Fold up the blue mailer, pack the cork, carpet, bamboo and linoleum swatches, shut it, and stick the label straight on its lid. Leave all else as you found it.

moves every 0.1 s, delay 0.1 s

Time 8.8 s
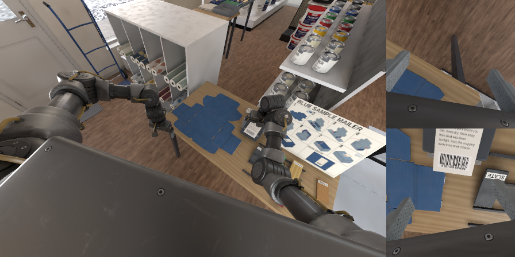C559 R591661345500600500594500467110e573623273 L460671344500600500405500533110e405577339

hold
B500500503
B500500509
B500500519
B500500530
L498500500 B500500540
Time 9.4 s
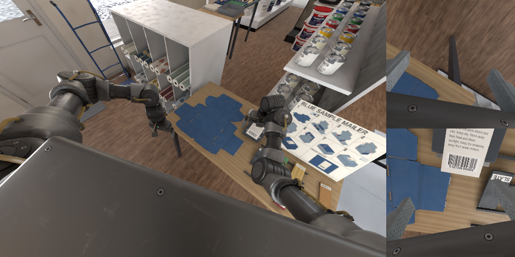C559 R591661345500600500594500467110e573623272 L460671344500600500405500533110e406577340

R498499501 B500500549
L498500499 B500500555
B500500562
R499500500 B500500569
B500500575
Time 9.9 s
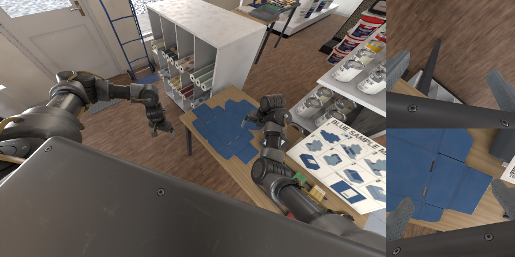C559 R591661345500600500594500467110e573622273 L459671344500600500405500533110e404577338

B500500579
B500500582
B500500583
B500500583
B500500583
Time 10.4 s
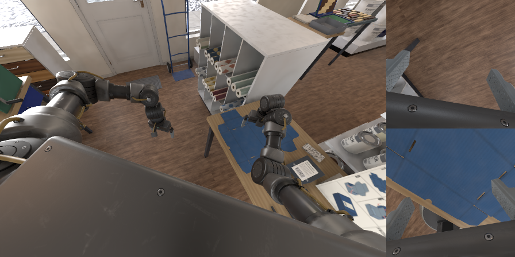C559 R591661345500600500594500467110e575622271 L459671344500600500405500533110e408577341

B500500581
B500500579
B500500574
B500500570
B500500562
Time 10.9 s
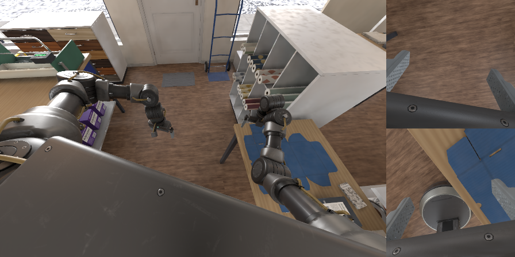C559 R591661345500600500594500467110e575622272 L459671344500600500405500533110e408577340

R501500499 B500500557
B500500548
R501500499 B500500539
B500500529
R502500499 B500500520
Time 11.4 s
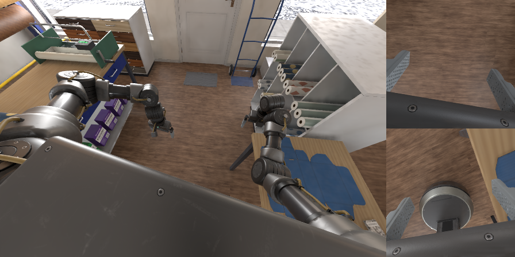C559 R591661345500600500594500467110e574623273 L460671344500600500405500533110e406577339

L502500500 B500500510
R502500499 B504500503
B514500499
B528500498
L501501504 B540500498
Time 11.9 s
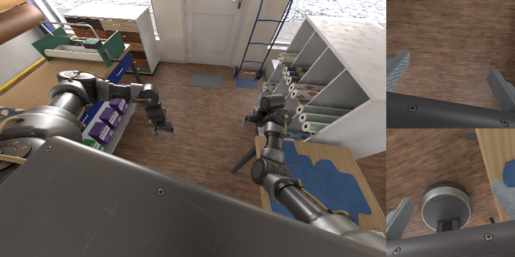C558 R591660346500600500594500467110e573623274 L460671345500600501405500533110e405578339

B550500498
B558500498
B563500498
B565500497
B564500497
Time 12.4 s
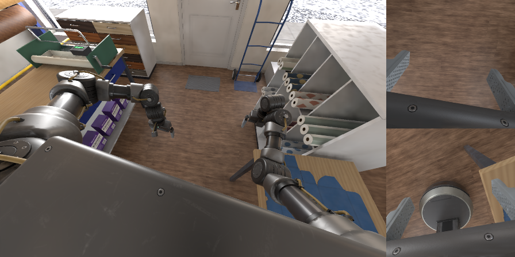C559 R591661345500600500594500467110e573623273 L460671344500600500405500533110e405577338

B559500498
L500500499 B553500498
B543500498
B531500499
B517500500
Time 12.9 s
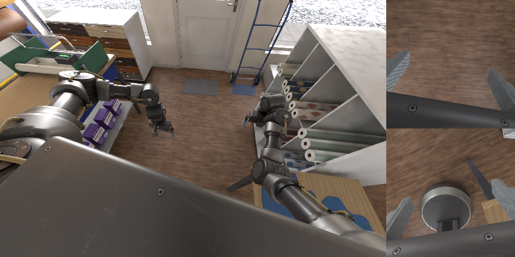C559 R591661345500600499594500467110e572623270 L460671344500600499405500533110e404577336

B506500498
B500500494
B499500486
B500500478
R502502501 B500500470
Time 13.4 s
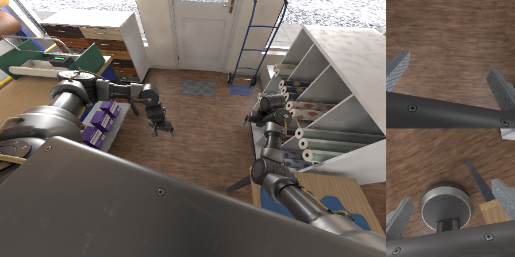C558 R591660345500600500594500467110e573623275 L460671345500600500405500533110e405577339

R503502501 L502500502 B500500462
B500500454
L501499499 B500500448
B500500442
R501500499 L501500500 B500500436
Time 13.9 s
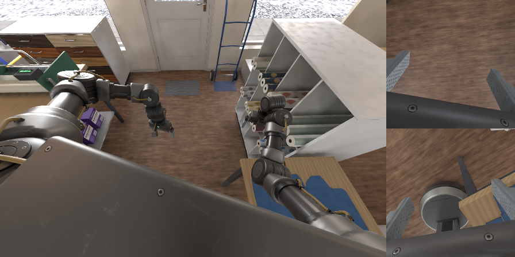C559 R592661345500600500594500467110e573623273 L460671345500600500405500533110e405577339

B500500431
L501500500 B500500426
B500500421
L501499499 B500500418
B500500417
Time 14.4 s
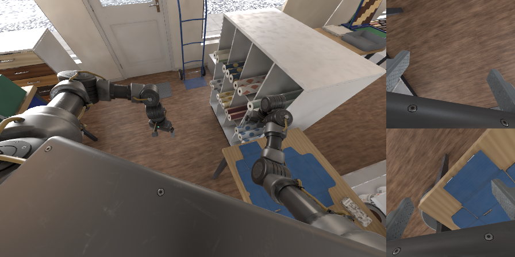C559 R592661345500600500594500467110e574623273 L460671344500600500405500533110e405577338

B500500415
B500500415
B500500413
B500500413
B500500414
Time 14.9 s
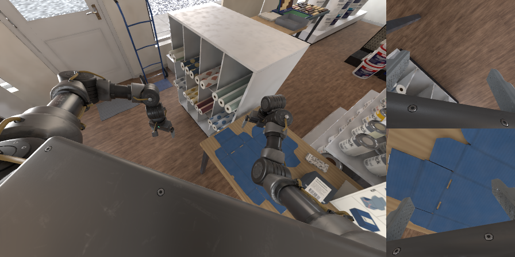C559 R592661345500600500595500467110e572623275 L460671345500600500405500533110e402577335

B500500418
B500500421
B500500424
B500500428
B500500434
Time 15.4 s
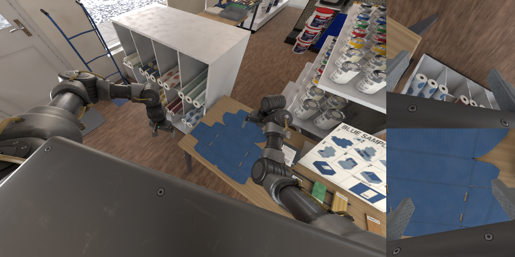C559 R592661345500600500594500467110e572623275 L460671345500600500405500533110e402577336

B500500438
B500500445
L499500499 B500500452
R499499500 B500500459
B500500466
